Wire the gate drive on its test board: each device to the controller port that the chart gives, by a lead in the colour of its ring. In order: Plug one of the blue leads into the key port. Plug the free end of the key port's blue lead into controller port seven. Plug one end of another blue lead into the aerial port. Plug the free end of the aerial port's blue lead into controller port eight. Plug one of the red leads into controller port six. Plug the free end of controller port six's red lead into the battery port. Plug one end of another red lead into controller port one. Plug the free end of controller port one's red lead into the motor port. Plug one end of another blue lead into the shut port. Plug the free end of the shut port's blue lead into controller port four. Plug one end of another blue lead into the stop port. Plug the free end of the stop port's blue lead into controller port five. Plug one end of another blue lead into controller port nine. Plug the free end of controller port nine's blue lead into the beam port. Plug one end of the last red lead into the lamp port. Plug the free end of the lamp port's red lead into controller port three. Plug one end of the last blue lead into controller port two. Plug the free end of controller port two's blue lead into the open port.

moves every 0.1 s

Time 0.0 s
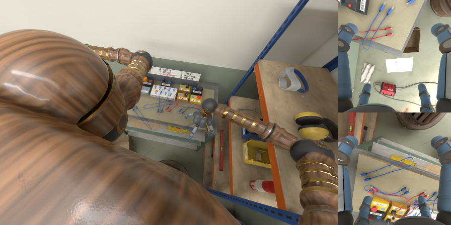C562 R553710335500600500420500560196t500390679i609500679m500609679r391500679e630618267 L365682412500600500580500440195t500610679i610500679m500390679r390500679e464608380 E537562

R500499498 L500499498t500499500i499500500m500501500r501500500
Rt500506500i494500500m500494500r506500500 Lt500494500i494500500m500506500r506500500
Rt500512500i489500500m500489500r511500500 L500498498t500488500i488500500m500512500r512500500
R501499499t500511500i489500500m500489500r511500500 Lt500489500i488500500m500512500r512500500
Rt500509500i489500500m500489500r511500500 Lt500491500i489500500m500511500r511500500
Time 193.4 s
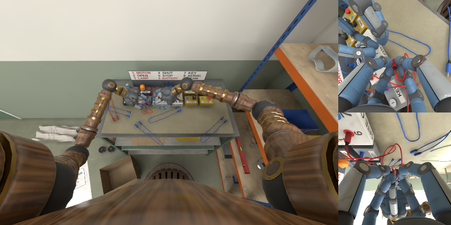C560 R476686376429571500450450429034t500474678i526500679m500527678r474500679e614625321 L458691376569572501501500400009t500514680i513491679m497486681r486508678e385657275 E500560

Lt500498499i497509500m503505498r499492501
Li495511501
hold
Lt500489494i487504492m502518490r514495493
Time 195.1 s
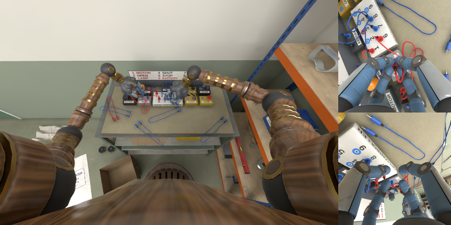C560 R507685385462592501409463481034t500474678i526500679m500527678r474500679e620613324 L444685398549587503524490403007t500514680i512497680m499487681r485502679e378643294 E500560

R552516516487536473500 L468496551494478521500t500476485i468503477m501536475r532498478e498460550
R540533512492534475500 L468496551496477521500t500475484i467503475m501538473r533498477e505462548
R527546508495530478500 L468498551498477520500e512464546
R514541503498521485500 L469504550499479519500
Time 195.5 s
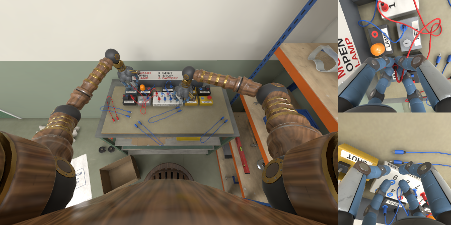C560 R524701390495600500405495529034t500474678i526500679m500527678r474500679e613608331 L429685420519598507556495417007t500514680i511497680m499488681r485502679e379626314 E500560

R505527500500511491500 L471512546501481517500
R501513498501504496500 L479524534502485514500
L487532521502490510500
L495529509502495505500
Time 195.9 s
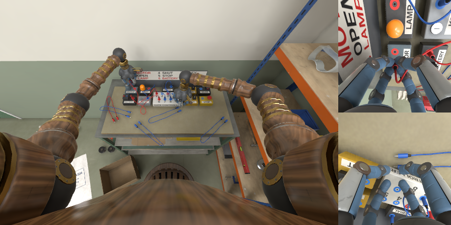C560 R524706390500600500406499535034t500474678i526500679m500527678r474500679e609611332 L420696434501600509571506430007t500514680i511497680m499488681r485502679e389619326 E500560

L498519502e509501505
L499510498
hold
L500500498t500480488i474503482m501530480r526498483
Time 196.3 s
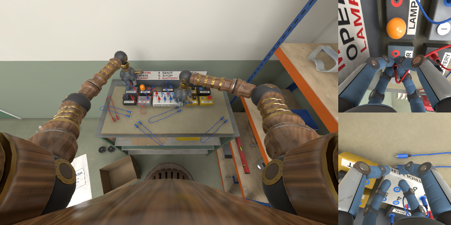C560 R524706390500600501406500535034t500474678i526500679m500527678r474500679e609611332 L420700435500599510571507430007t500514680i511497680m499488681r485502679e391620327 E500560

Lt500481489i476503484m501529482r525498485
L501501499
L501506499
L501512500
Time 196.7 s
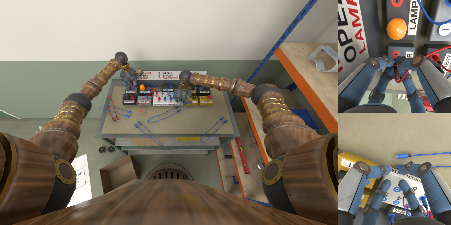C560 R524706390500600501406500535034t500474678i526500679m500527678r474500679e609611332 L420702435500599510571507430007t500514680i512497680m499487681r485502679e391620327 E500560

L501514499
L501511498
L501508499
L500506499
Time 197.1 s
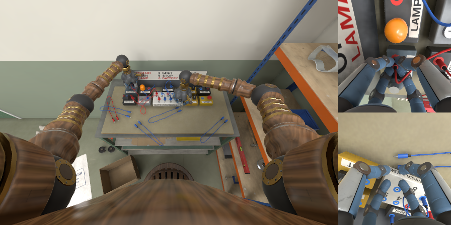C560 R524706390500600501406500535034t500474678i526500679m500527678r474500679e609611332 L420707435500599510571507430007t500514680i512497680m499488681r485502679e393622327 E500560

L500504499
L500504500t500480488i474503482m501530480r526498483
L500504500t500478487i471503480m501533477r529498481
Lt500476485i468503477m501536474r532498478
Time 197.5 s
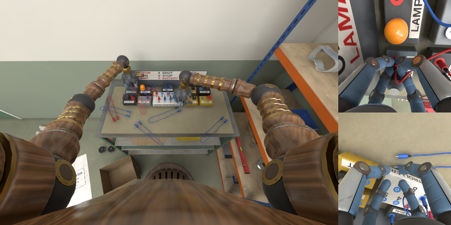C560 R524706390500600501406499535034t500474678i526500679m500527678r474500679e609611333 L420708436500599510571507430007t500514680i511497680m499488681r485502679e394622328 E500560

Lt500475484i467503476m501537473r533498477
hold
Lt500471481i462503471m501542468r538498472
Lt500466475i456503461m501549458r545498463
Lt500465474i455503459m501550456r546498461
L500504499
L500507499i455503460
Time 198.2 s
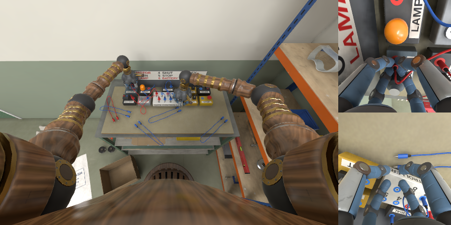C560 R524706390500600501406499535034t500474678i526500679m500527678r474500679e609611333 L420708436500599510571507430006t500514679i511497679m499488681r485502679e394622328 E500560

L500510499
L500511500
L499512499
R500500500 L499515499
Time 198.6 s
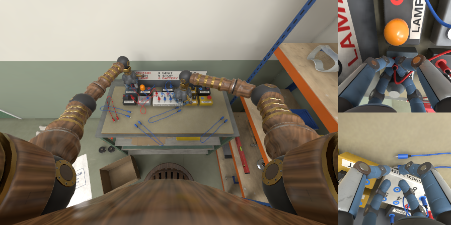C560 R524706391500600501406499535034t500474678i526500679m500527678r474500679e608611334 L420710437500599510571507430006t500514679i511496679m499488681r486502679e395623329 E500560

hold
hold
hold
hold
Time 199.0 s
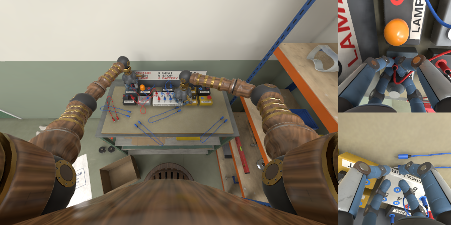C560 R524706391500600501406499535034t500474678i526500679m500527678r474500679e608611334 L420710437500599510571507430006t500513679i511496679m499488681r486502679e396622330 E500560

L499508499
L500502499
L500500499
L500498499501500500500
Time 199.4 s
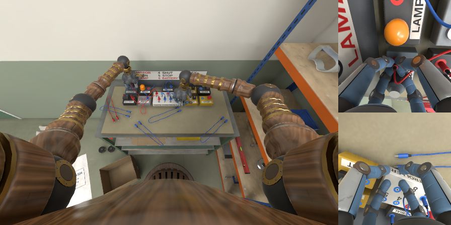C560 R524706391500600500406499535034t500474678i526500679m500527678r474500679e608611333 L420709436500600510571507430006t500514679i511496679m499488681r486502679e396622328 E500560

hold
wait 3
L500499499t500473482i464503472m501540469r536498473
L500500499t500490495i486501492m500515492r514499493
Lt500501500i501500500m500499500r499500500
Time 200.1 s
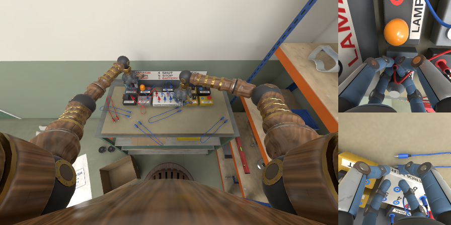C560 R524706390500600501406499535034t500474678i526500679m500527678r474500679e609611332 L420709436500599510571507430007t500514680i511496679m499487681r485502679e395623328 E500560

Lt500501500
Lt500501499i501500499m500499499r499500499
L500499499t500502499i501500499m500499499r499500499
L500495498t500505499i506501499m500494499r495499499
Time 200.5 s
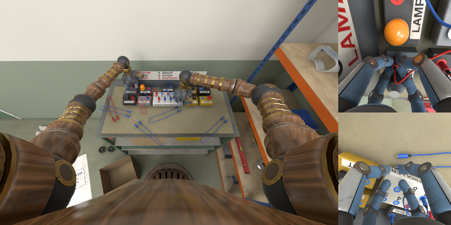C560 R524706390500600501406500535034t500474678i526500679m500527678r474500679e609611332 L420710436500599510571507430012t500517680i514496680m499485681r483503679e395623328 E500560

L500486496t500511499i513502499m501486498r489498500e496494502
L500466491500501500500i513503499r488498500e486490499
L501449484500502500500t500505500i509502500m501492499r493499500e480490496
L507446475499506500500r499499500e479491493
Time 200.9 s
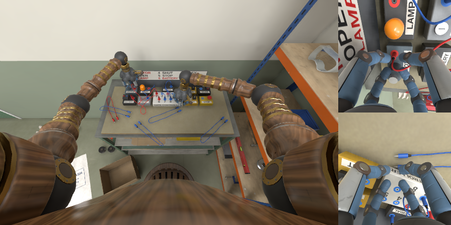C560 R524706390500600501406500535034t500474678i526500679m500527678r474500679e609611332 L420696432500599511570508429035t500527679i526499678m500473679r472501678e388621324 E500560

L515455465498511501500i501501501e481495491
L524474452497515502500e484505485
L532492441496517501500e488514480
L535500437496518501500e492517479
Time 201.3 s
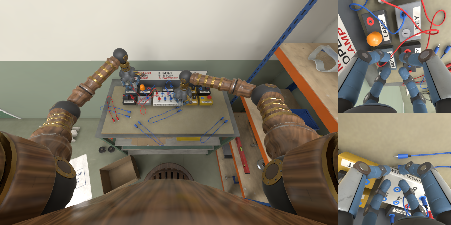C560 R524706390500600501406500535034t500474678i526500679m500527678r474500679e609611332 L430684413500600509554508416034t500527679i527500679m500473679r473500679e378624316 E500560

L535500436496520501500e494515482
L535500436495520501500e496513484
L535501436495520501500e498512486
L535507438496519501500e499511488
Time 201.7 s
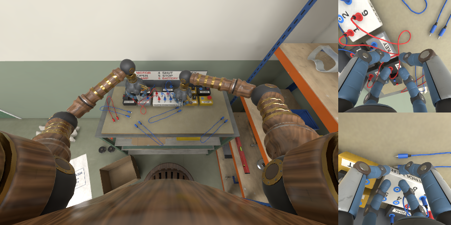C560 R524706390500600501406499535034t500474678i526500679m500527678r474500679e609611333 L445684386500600505527505404034t500527679i527500679m500473679r473500679e375630306 E500560

L532516442496518501500e494500494
L522535459496515500500e496498497
L511549479496512500500e502506496
L505543491497508499500e506510496
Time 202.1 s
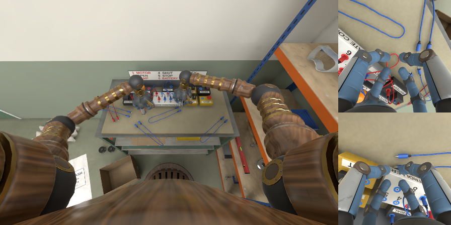C560 R524706391500600501406499535034t500474678i526500679m500527678r474500679e609611333 L454695370499600502507502400034t500527679i527500679m500473679r473500678e373632303 E500560

L501527497499505499500
L500512498
L501503498
hold
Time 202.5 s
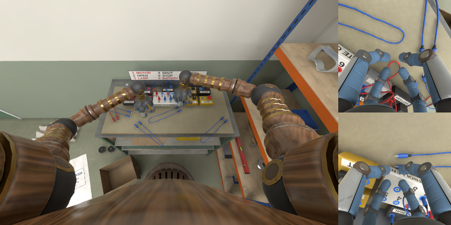C560 R524706390500600501406500535034t500474678i526500679m500527678r474500679e609611333 L455706368500600500500500400034t500527679i527500679m500473679r473500679e374634301 E500560

hold
L504502499500502500500
L510507498500505500500
L519514496500512500500
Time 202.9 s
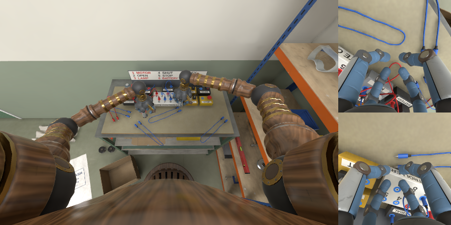C560 R524706390500600501406500535034t500474678i526500679m500527678r474500679e609611333 L457707368500600500497500400034t500527679i527500679m500473679r473500679e375634302 E500560

L524521495500518501500
L520527496500515501500
L513528498500510500500e512503507
L506520498e507503503
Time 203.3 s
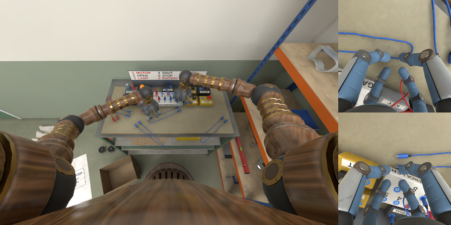C560 R524706390500600501406499535034t500474678i526500679m500527678r474500679e608611333 L464718367499600499476499403034t500527679i527500679m500473679r473500679e381636306 E500560

L501509499e503502501
L500503498
R500499499
hold
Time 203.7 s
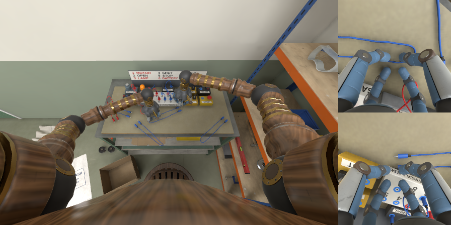C560 R524706390500600501406500535034t500474678i526500679m500527678r474500679e609611333 L465721367500600500475500403034t500527679i527500679m500473679r473500679e381636306 E500560

hold
Lt500495500i495500500m500505500r504500500
hold
Lt500495500i494500500m500505500r504500500
Lt500495500i494500500m500505500r505500500
